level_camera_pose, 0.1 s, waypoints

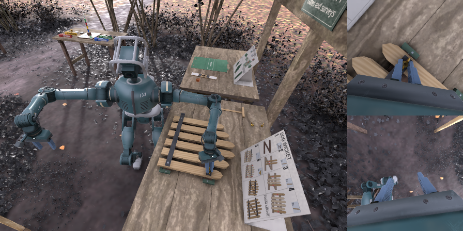R -687 780 566, 0 100 0, -100 0 -1, 64. L 219 862 483, 9 93 -35, -97 -1 -25, 15. Base. Camera 922, 1 68 73, 100 -2 0
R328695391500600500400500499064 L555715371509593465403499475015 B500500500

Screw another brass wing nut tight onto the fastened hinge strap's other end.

R328695391499600500400499500064 L556714369505593462401500487000
